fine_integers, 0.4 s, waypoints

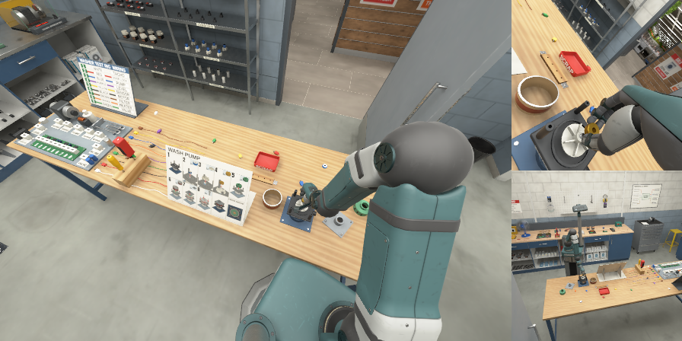R 412 247 158, 0 0 -100, 84 55 0, 16, tips 16 31 124, 24 61 125, 6 63 126. Base. Head 35 56. Camera -1 214 915, 46 32 -83, 57 -82 0
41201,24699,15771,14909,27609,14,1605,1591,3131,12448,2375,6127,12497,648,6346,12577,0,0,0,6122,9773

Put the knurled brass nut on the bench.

43711,24985,18768,15295,27414,35,127,1597,4536,12043,2286,5616,12331,614,5535,12268,-7,0,0,6106,9760
